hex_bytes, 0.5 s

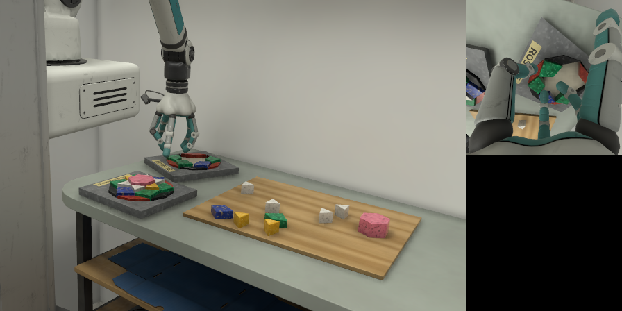R -137 346 1287, 0 100 0, 97 0 23, 47, tips 0 -31 146, 104 -34 137, 19 26 147, -18 25 146, -106 -35 135. Base. Camera 416, 2 27 96, 100 -7 0

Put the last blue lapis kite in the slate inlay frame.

2718D474C7F47F34AEB478008008008487E87C78008008008008008007C97F37CD800800800
